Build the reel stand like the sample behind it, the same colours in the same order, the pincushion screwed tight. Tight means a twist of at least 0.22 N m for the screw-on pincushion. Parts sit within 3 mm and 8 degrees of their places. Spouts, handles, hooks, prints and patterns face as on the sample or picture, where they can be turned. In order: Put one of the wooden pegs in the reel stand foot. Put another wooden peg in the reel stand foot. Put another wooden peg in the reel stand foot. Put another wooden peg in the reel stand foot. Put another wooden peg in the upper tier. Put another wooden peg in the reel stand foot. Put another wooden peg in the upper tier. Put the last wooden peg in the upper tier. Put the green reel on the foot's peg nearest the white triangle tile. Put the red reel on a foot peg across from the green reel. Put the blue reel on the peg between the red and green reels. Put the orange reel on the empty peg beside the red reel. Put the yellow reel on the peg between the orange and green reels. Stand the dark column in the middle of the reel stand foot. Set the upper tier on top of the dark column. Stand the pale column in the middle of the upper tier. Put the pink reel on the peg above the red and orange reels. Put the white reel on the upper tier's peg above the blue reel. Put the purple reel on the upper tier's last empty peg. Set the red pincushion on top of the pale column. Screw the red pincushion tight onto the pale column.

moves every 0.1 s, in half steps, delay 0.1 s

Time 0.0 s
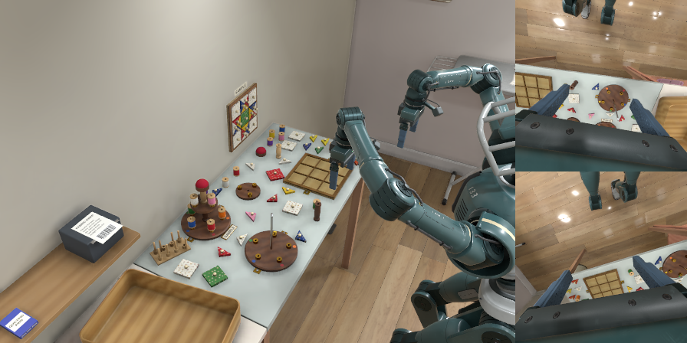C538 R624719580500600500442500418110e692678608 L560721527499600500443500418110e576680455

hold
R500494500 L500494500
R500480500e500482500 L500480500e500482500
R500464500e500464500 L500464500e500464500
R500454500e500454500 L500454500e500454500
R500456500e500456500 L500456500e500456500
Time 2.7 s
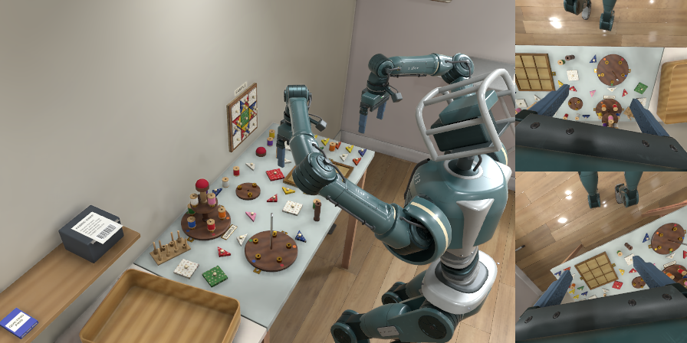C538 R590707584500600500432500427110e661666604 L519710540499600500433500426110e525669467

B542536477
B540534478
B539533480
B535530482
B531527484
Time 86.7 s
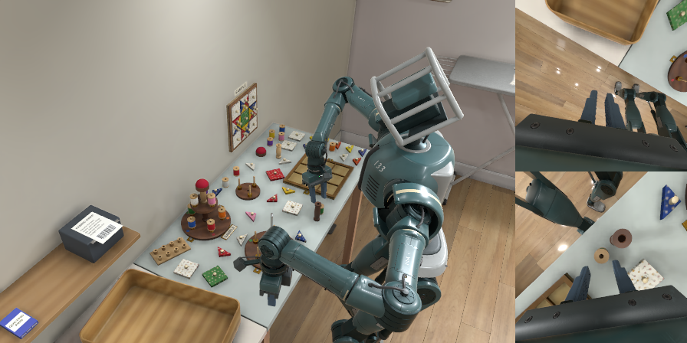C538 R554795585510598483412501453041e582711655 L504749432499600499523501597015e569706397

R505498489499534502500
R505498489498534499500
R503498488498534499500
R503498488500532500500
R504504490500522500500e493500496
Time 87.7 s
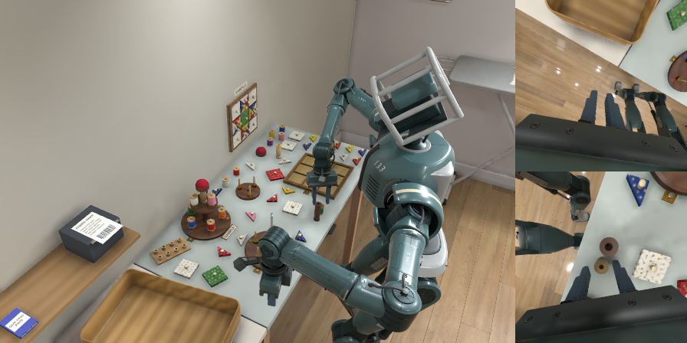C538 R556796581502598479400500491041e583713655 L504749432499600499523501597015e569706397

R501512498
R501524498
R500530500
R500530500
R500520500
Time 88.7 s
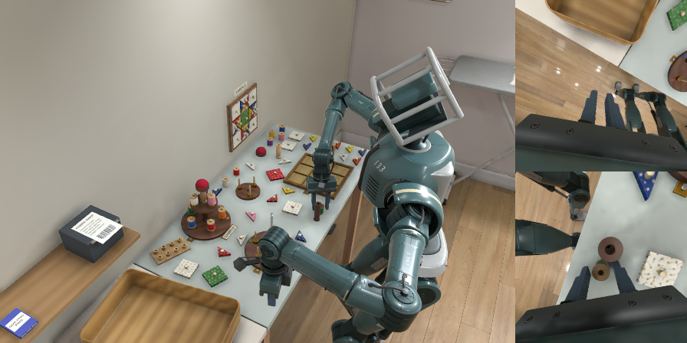C538 R556803581502598480400500491041e581716654 L504749432499600499523501597015e569706397

R500500500501500498500
hold
hold
hold
R500486500
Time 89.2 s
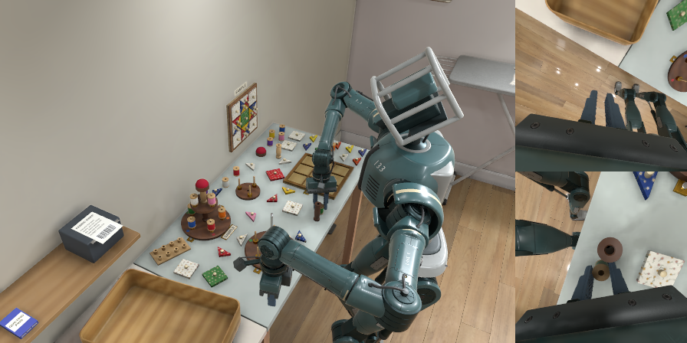C538 R556803581502598480400501492028e580716654 L504749432499600499523501597015e569706397

R500468500
R492442502
R477426502
R444438503500502500500e487464494
R415462501500504500500e463474484
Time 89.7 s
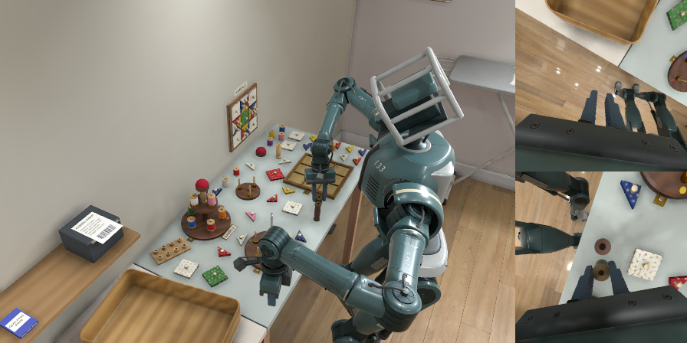C538 R552790581502598480400500492028e583712655 L504749432499600499523501597015e569706397

R398480493500506500500e444486472
R397490481500506500500e432488462
R405492460499506502500
R411492442499508502500
R423494431502508501500
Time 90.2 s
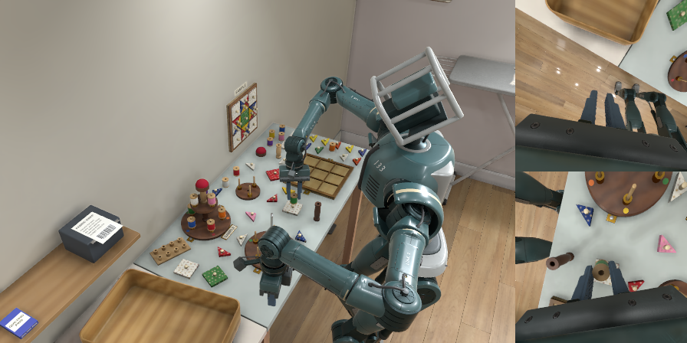C538 R526785575501598480400501497028e568707646 L504749432499600499523501597015e569706397

R429494425502506501500
R431494422499506502500
R432492420499508502500
R432492420499508502500
R432492420499506502500e449502415
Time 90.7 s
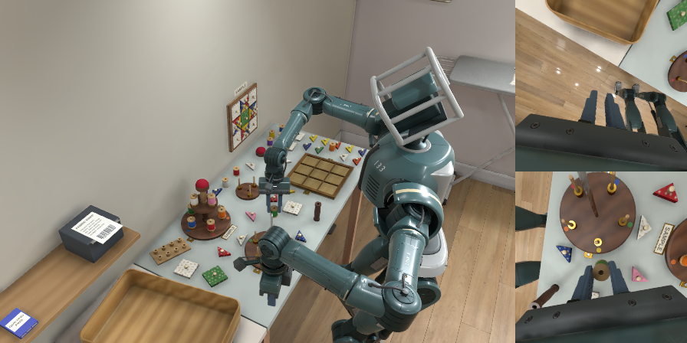C538 R507784555500598480400500504028e549708628 L504749432499600499523501597015e569706397

R432494423499506502500
R439494432500506500500
R457502452500504500500
R475506473
R489506491
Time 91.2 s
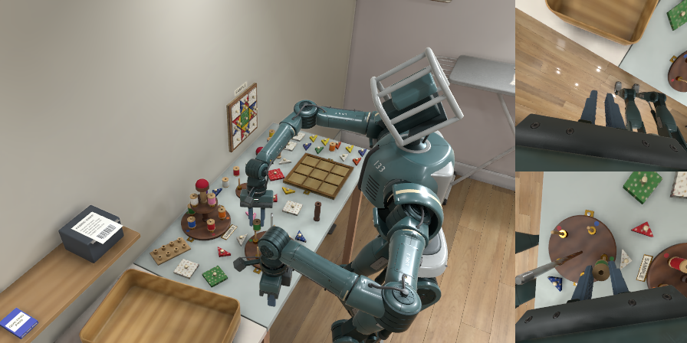C538 R492783538499598480400501509028e538710606 L504749432499600499523501597015e569706397

R497502498
hold
hold
R500508500
R500516500502502501500
R500526500
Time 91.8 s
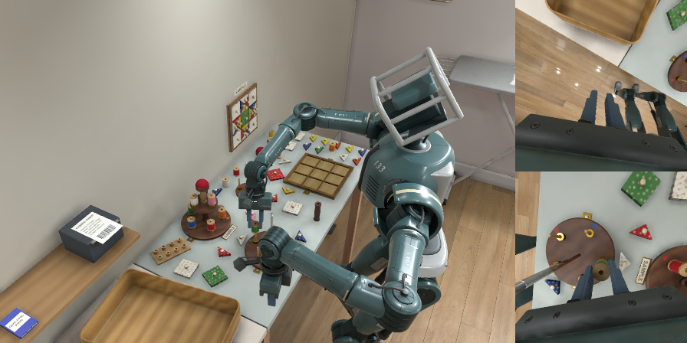C538 R491785537498598480400500509028e538711605 L504749432499600499523501597015e569706397

R500532500
R502544501
R502548501
R500534500499500502500
R500516500
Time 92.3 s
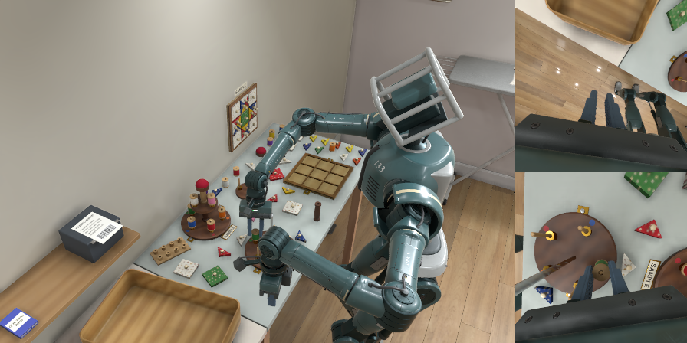C538 R492795537498598481400500509028e538716603 L504749432499600499523501597015e569706397

R500506500
hold
hold
R500500500500500500513
hold
hold
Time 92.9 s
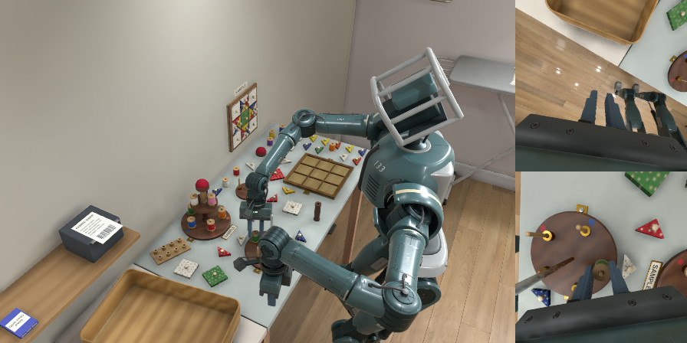C538 R492796537497598481400499509029e538718603 L504749432499600499523501597015e569706397

hold
R500498500
R500486500
R499470506500502500500
R494460532497510501500
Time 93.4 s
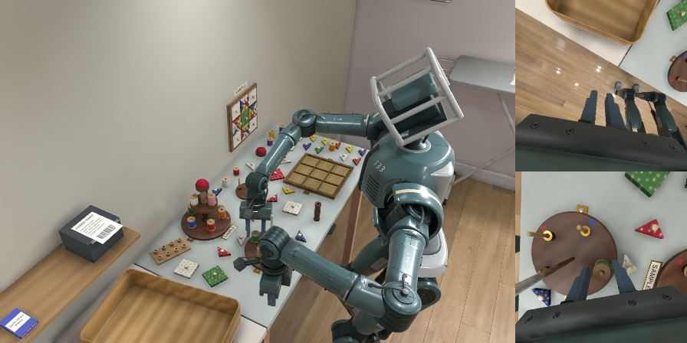C538 R492795537497598481400499509041e538717603 L504749432499600499523501597015e569706397

R488460561493520500500
R481474587490530501500
R478488600490534501500
R478494604489534503500e540494576
R477496606491536504500e543492571
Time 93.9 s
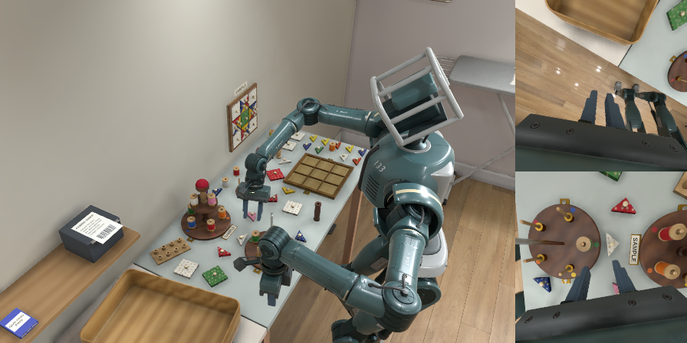C538 R488787554492597476404499529041e543713619 L504749432499600499523501597015e569706397

R479496607491536504500
R477496606490534505500
R476496607491536506500
R477496606491536506500
R476496607491536506500
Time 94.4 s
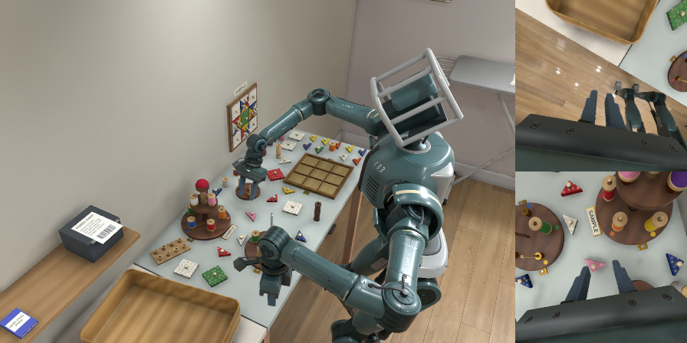C538 R482786583479594472419499558041e555713636 L504749432499600499523501597015e569706397

R476498607493536507500
R476496607493534507500
R476494607495534509500e534500526
R476496610495536509500e531498522
R478498608495536509500e523504516
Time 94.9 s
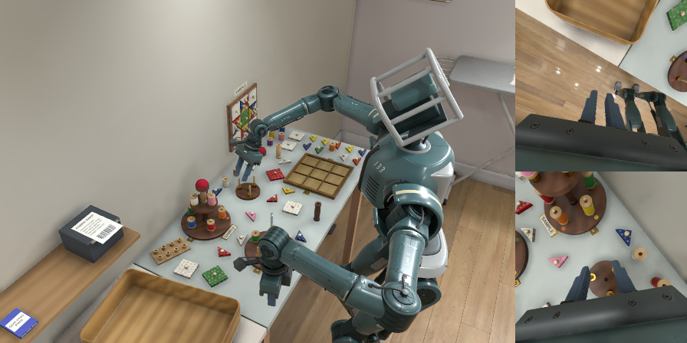C538 R476785612464590475442499581041e565715645 L504749432499600499523501597015e569706397

R476498610495536509500e520506513
R476500607495534511500
R480524589498528511500
R488552565499522506500
R492554535
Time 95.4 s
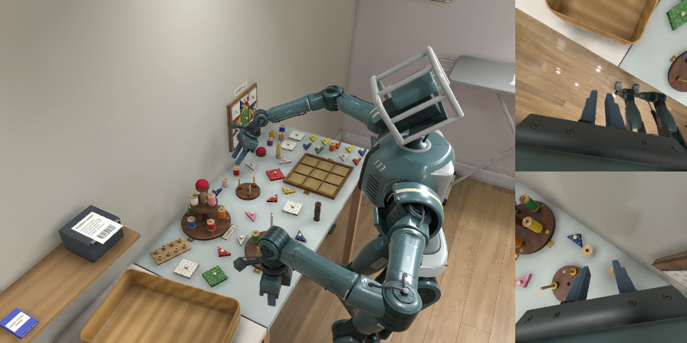C538 R471786639450585484469499595041e570717648 L504749432499600499523501597015e569706397

R495542511
R498522499502500501500
hold
hold
hold
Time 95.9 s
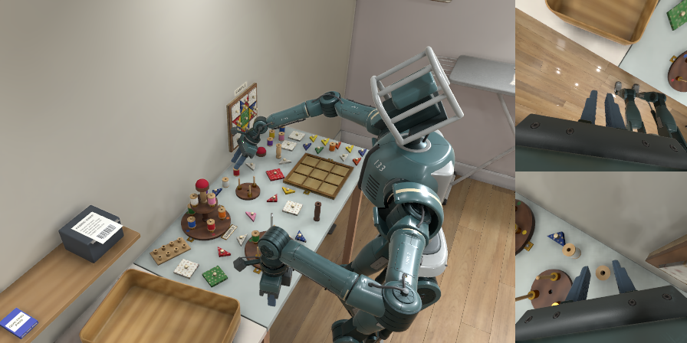C538 R470795644448584487474499597041e568722646 L504749432499600499523501597015e569706397

R502512501
R502526501
R503534499
R501534498
R500522500
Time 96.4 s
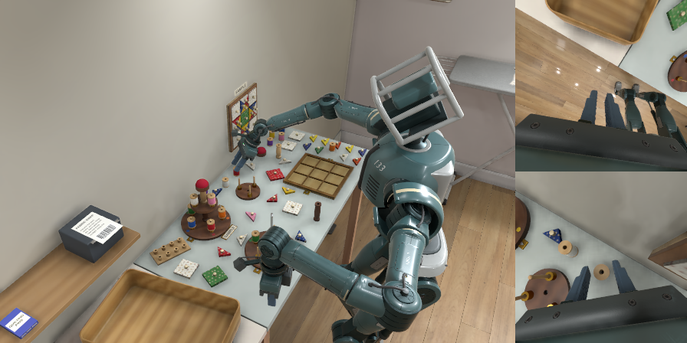C538 R470800644448584487474499597041e568726645 L504749432499600499523501597015e569706397

R498510499
R500502500
hold
R500500500498500499460
hold
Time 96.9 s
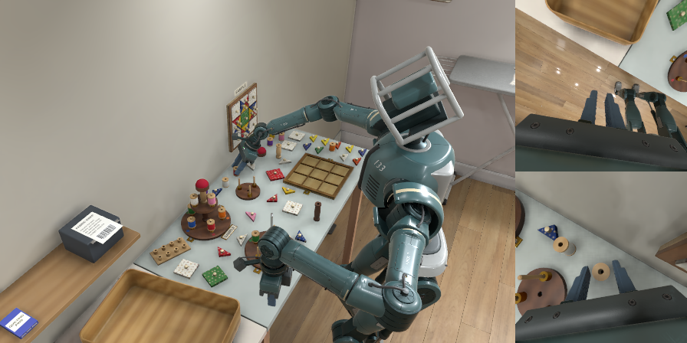C538 R470803644448584487474499597041e567726644 L504749432499600499523501597015e569706397

R500500500
hold
hold
hold
R500484500
R501464498
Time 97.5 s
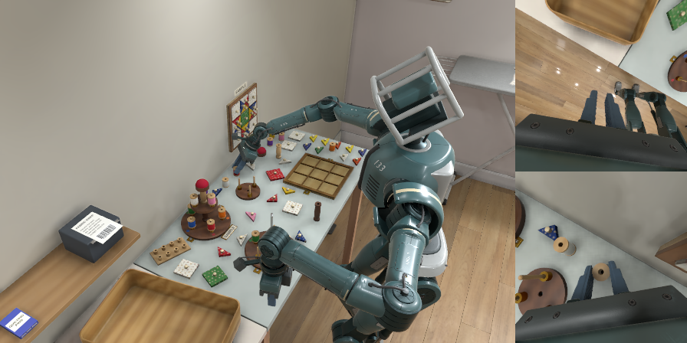C538 R470803644448584486474500597028e567727644 L504749432499600499523501597015e569706397

R504434490
R510418473
R519424443
R527442418500500500500
R531456404e514456511 Le499500502
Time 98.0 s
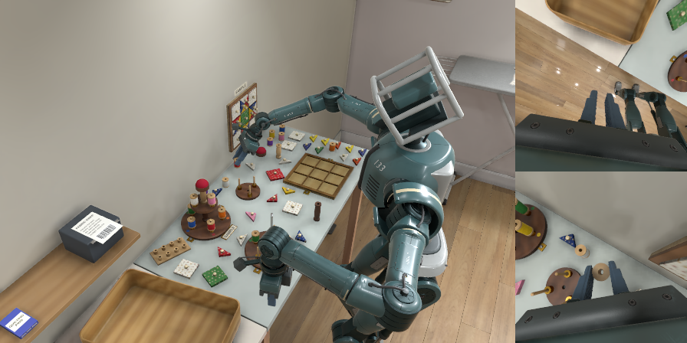C538 R472787638448584487474500597028e572717649 L504749432499600499523501597015e569706397

R532464400
R534466396
R534468399
R533468401
R532468400
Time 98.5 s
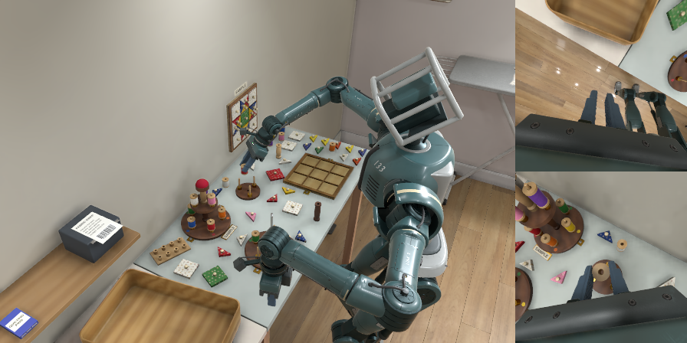C538 R480776611447584487474499597028e574708650 L504749432499600499523501597015e569706397

R532466395
R534466396e466476474
R533466398
R532466400
R533466398
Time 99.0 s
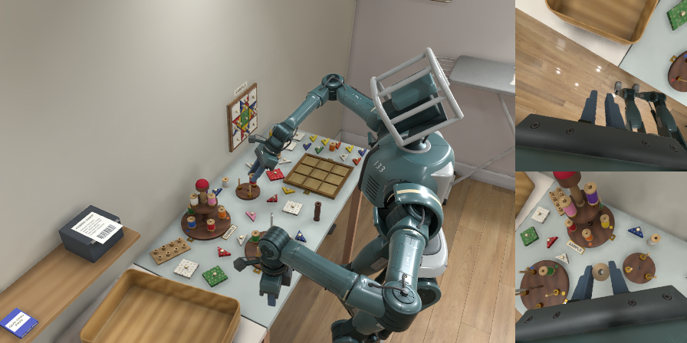C538 R489767584447584487475499597028e567703645 L504749432500600499523501597015e569706397

R533468398
R533468398e449472445
R532466400
R533466401
R534466399
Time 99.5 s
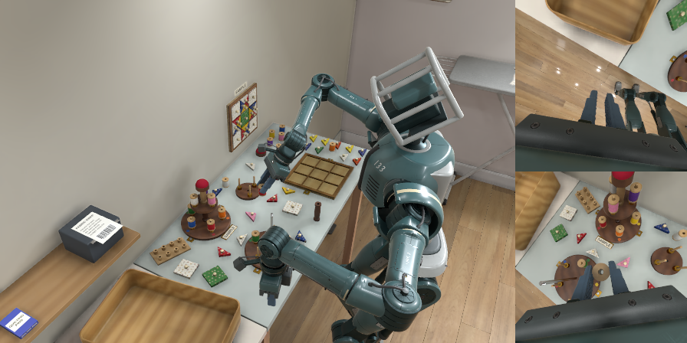C538 R497758557447584487475500597028e554697632 L504749432499600499523501597015e569705397

R532468400e457468417
R532468400e462466413
R532470400e466476411
R531482401e469486406
R527518415
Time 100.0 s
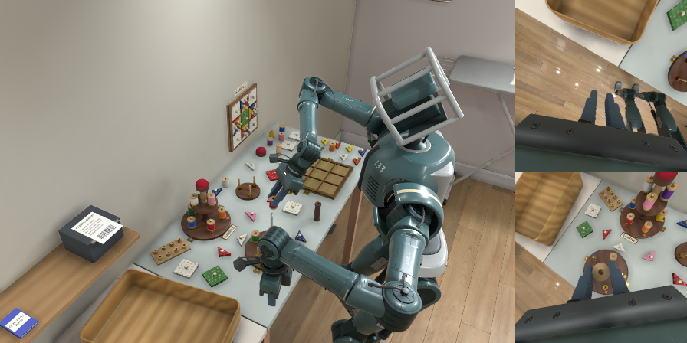C538 R506749530447584486475500597028e543690610 L504749432499600499523501597015e569705397

R521558433
R513590461
R504604486
R501608498500500500500
R500600500e491554485
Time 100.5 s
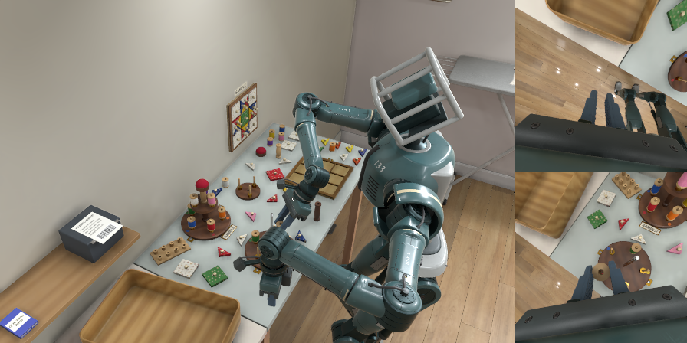C538 R510765515447584486475500597028e537698594 L504749432499600499523501597015e569705397

R500576500
R499552502
R502524501
hold
R500500500
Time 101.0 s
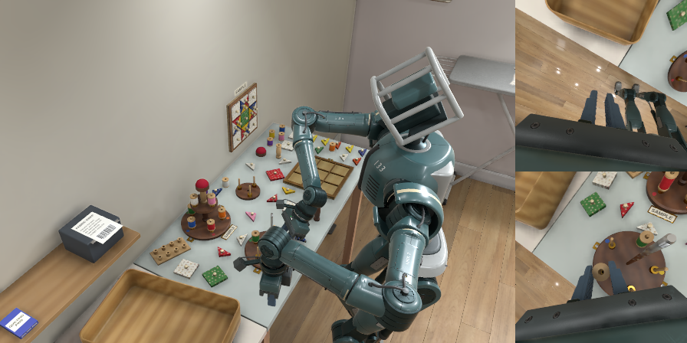C538 R510783515447584486475500597028e535709592 L504749432499600499523501597015e569705397

hold
hold
R500506500
R497514501
R497526501
R500534500
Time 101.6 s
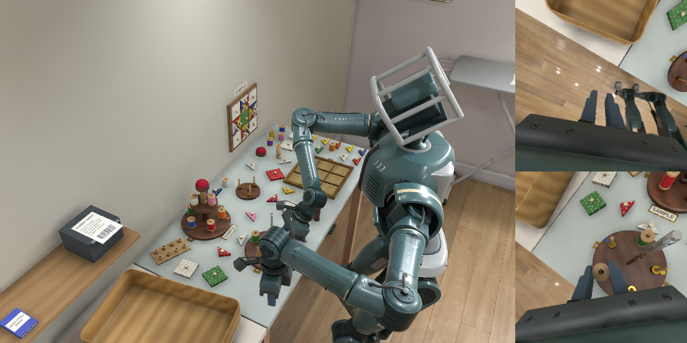C538 R510785515447584487475500597028e535710591 L504749432499600499523501597015e569705397

R501542498
R500544500
R500534500e500514493
R500518500e500506493
hold
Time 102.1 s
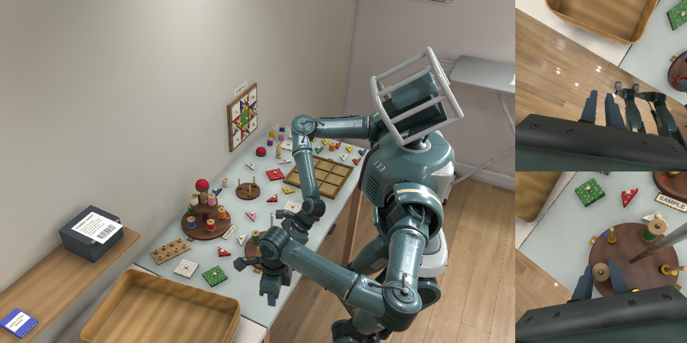C538 R510795515447584487475499597028e535716590 L504749432499600499523501597015e569705397

hold
R500500500
hold
R500500500500500500513
hold
hold
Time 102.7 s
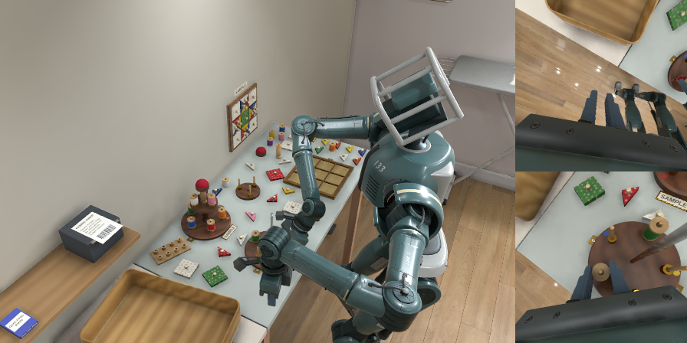C538 R510795515447584487475499597034e535716589 L504749432499600499523501597015e569706397

hold
R500498500
R500484500
R500464500
R500434500
R502408501e503438511
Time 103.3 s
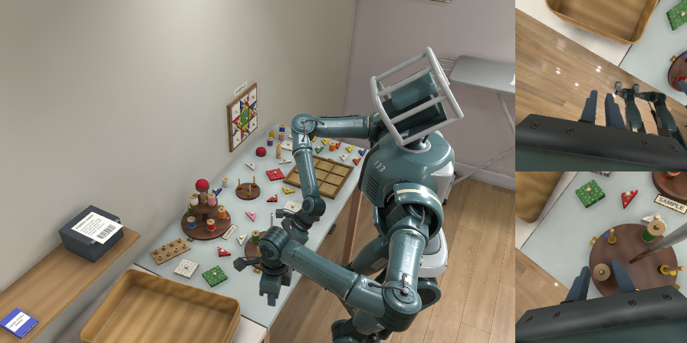C538 R510792515447584486475500597041e535714590 L504749432499600499523501597015e569706397

R502394501e506428518
R501390503e509432515
R500390504e513434517
R500396514500502500500
R501416543500508500500
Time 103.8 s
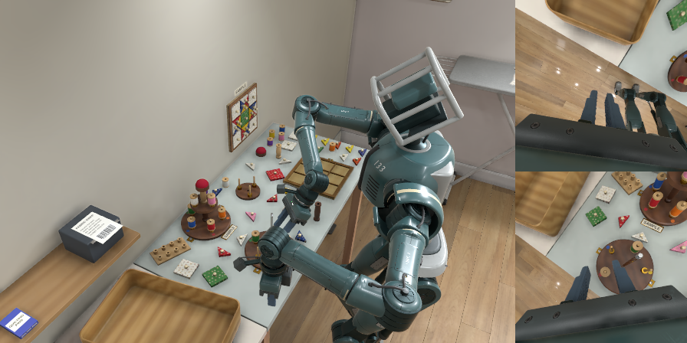C538 R510764515447584486475500597041e537697595 L504749432499600499523501597015e569705397

R503442575501514503500
R504478599501518503500
R505508606499520502500e531498583
R503522613499522502500e536506583
R504524611502522501500e539510585
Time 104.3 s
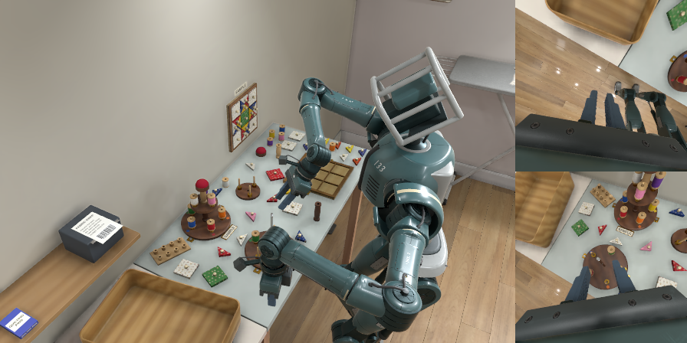C538 R511752535444583493487500599041e544690612 L504749432500600499523501597015e569706397

R506524612502520501500e545516582
R506524612501520503500e553518582
R507522610501522503500e558518578
R507522610501522503500e564520575
R506524612502522501500e571522572
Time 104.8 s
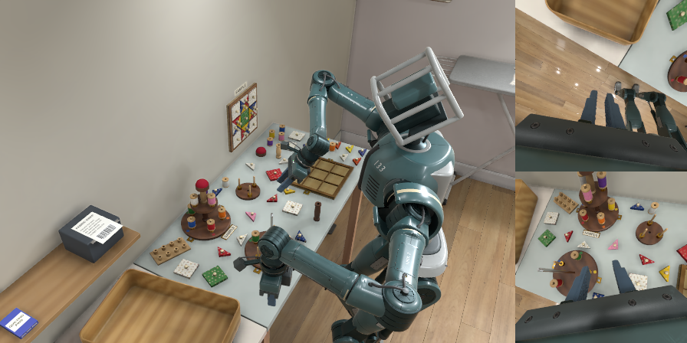C538 R513758565442582504506500600041e557694634 L504749432499600499523501597015e569705397

R506524612502520501500e577524566
R504522611501520503500e582524561
R505522614501522503500e587526556
R506522612501522503500e585526545
R506522612502522501500
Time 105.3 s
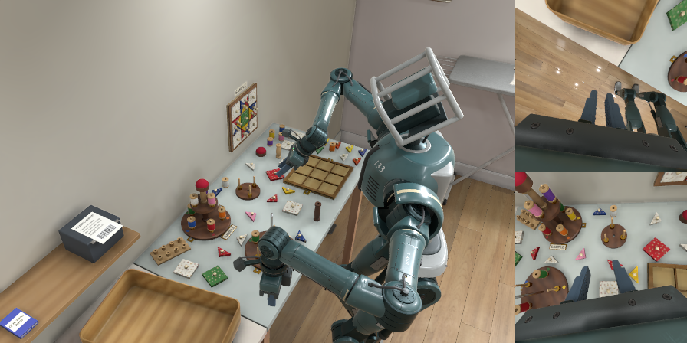C538 R515765595443581515525500597041e578700652 L504749432499600499523501597015e569706397

R506522612502520501500
R508524613502520501500
R508524613502522504500
R506522612502522504500
R506522612502522501500
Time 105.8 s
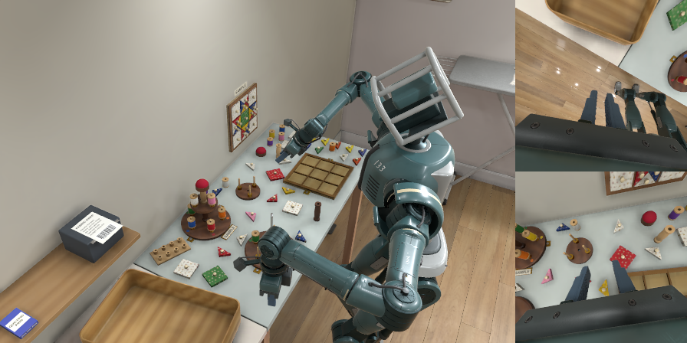C538 R517771625445579527544499590041e600708660 L504749432499600499523501597015e569705397

R506522612502522501500
R507522610501520503500
R507520610502520504500
R508522613503522502500
R508522613502522501500
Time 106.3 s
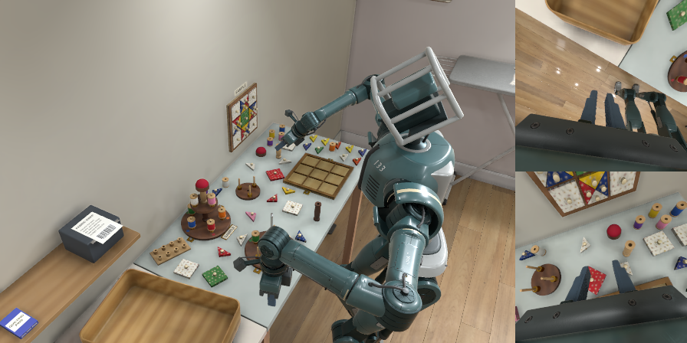C538 R519777655450578538560499580041e613712661 L504749432499600499523501597015e569705397

R509522611502520501500
R507522610503520502500
R507522610502520504500
R508522609501520503500
R508522609502522501500
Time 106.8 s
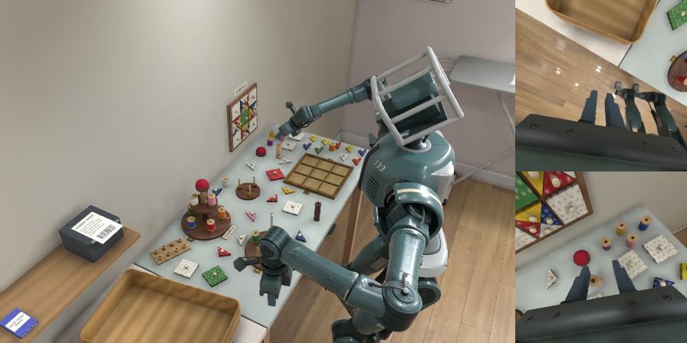C538 R521783685457576548574499567041e614713661 L504749432499600499523501597015e569705397

R507522610502522501500
R507522610503520502500e456498499 Le502500501
R510522610503520502500
R508520609503520502500
R509526600503520499500
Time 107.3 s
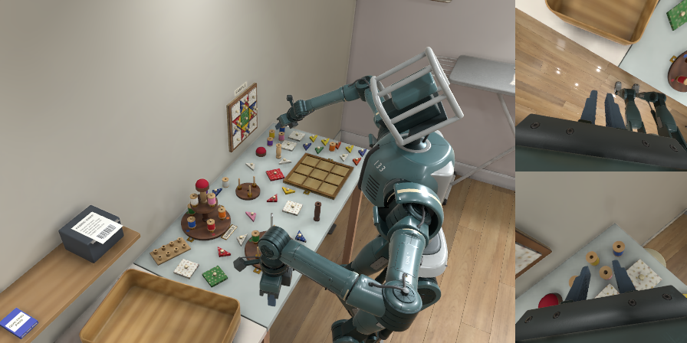C538 R524789715466575557586499552041e604713660 L504749432499600499523501597015e569705397

R505522571503514499500
R502518539502508501500
R502512515
hold
R498500499
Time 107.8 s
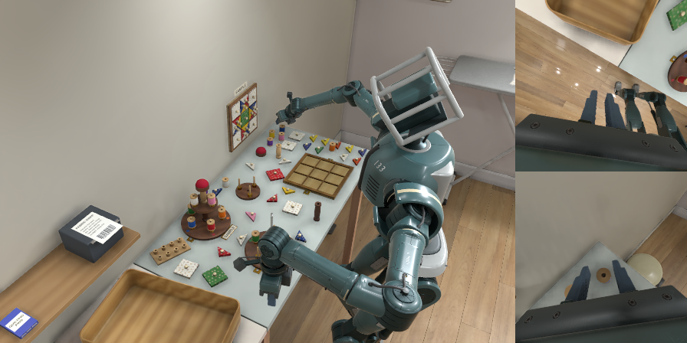C538 R526794732472574562591499542041e593717658 L504749432499600499523501597015e569705397

hold
R498502499
R501514498498500499500
R501526498
R500532500
R500534500
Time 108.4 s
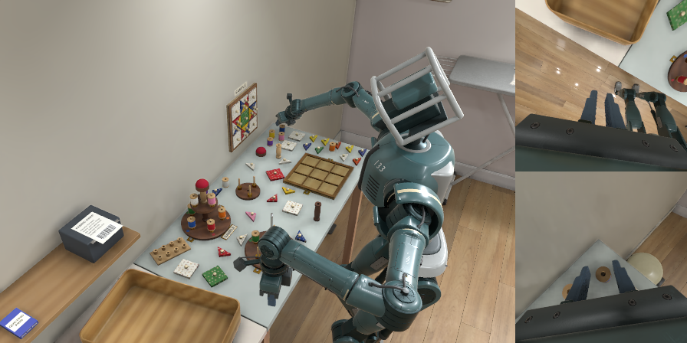C538 R525797731473574561591499542041e591719657 L504749432499600499523501597015e569705397

R500524500
R500510500
hold
hold
R500500500500500500460
hold
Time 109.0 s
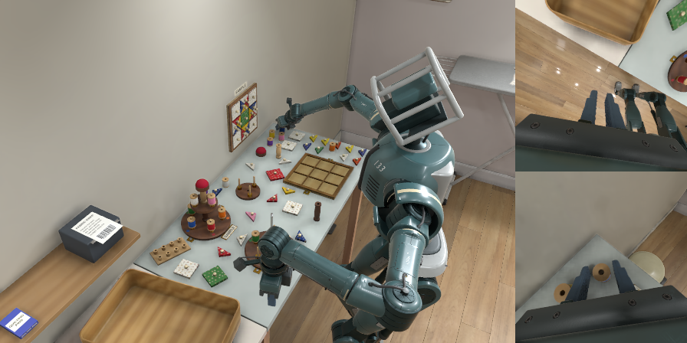C538 R525801731473574561591499542041e589721657 L504749432499600499523501597015e569705397

hold
hold
hold
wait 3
R500484500
R499464497
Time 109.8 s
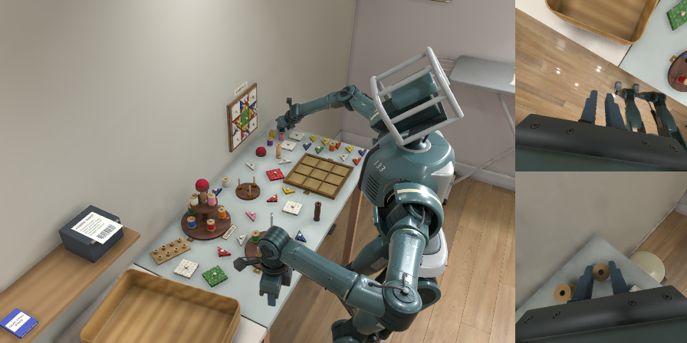C538 R525801731473574561591499542028e589721657 L504749432499600499523501597015e569705397

R497436486
R491422469500498500500
R480434438500494500500
R470458411500492500500
R467476397500492500500
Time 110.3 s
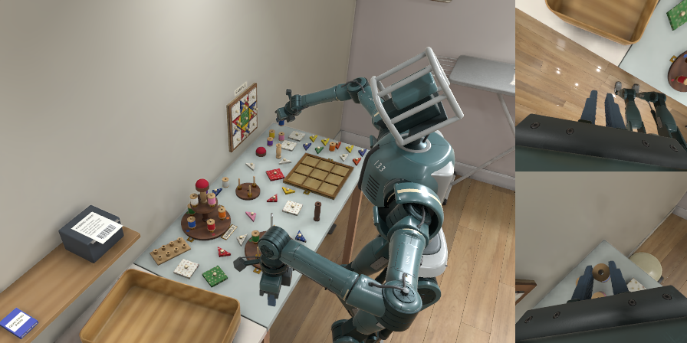C538 R523787724472574561590499544028e599714660 L504749432499600499523501597015e569705397

R466484392500492500500
R466488392498492499500
R464490391498492499500
R464488391500492500500e478492498
R466490392500492500500e472492497
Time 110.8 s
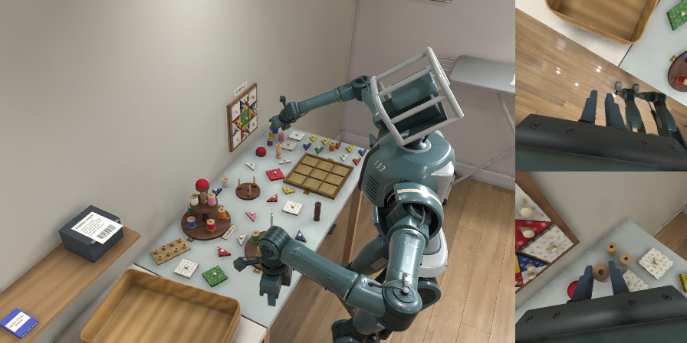C538 R514782696467574558586499550028e601712660 L504749432499600499523501597015e569705397

R465488394500492500500e465492495
R468490396498494499500e460494489
R466488392498492499500e454492488
R466488392500492500500e450492486
R466488392500492500500e442492480
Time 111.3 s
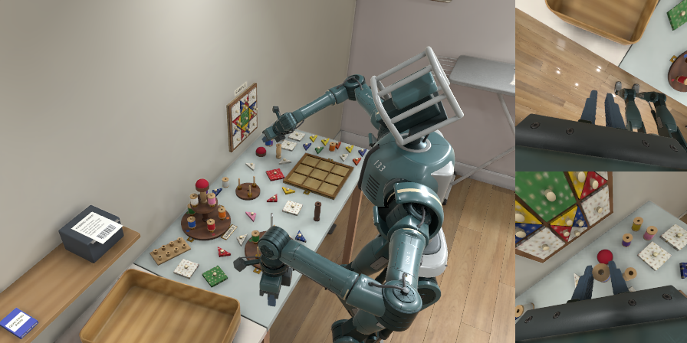C538 R505779667463574556583499556028e591710658 L504749432500600499523501597015e569705397

R465488394500492500500e439490476
R467488395498492499500
R466488392500492500500
R466488392500492500500
R467488395500492500500
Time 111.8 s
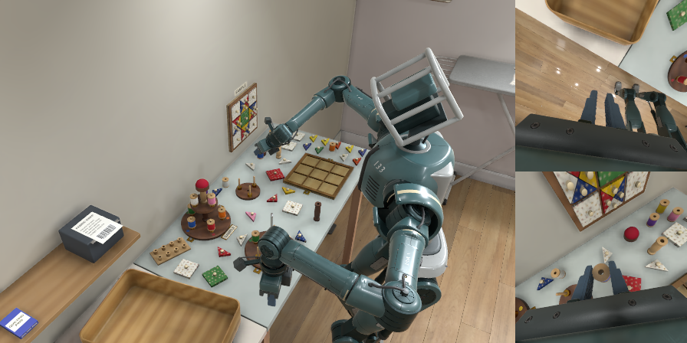C538 R495775638459574553578499562028e575709651 L504749432499600499523501597015e569706397

R465488394498492499500e432494451
R466488392498492499500e432490443
R466488392499492502500e435492438
R465488394499492502500
R466486392500492500500
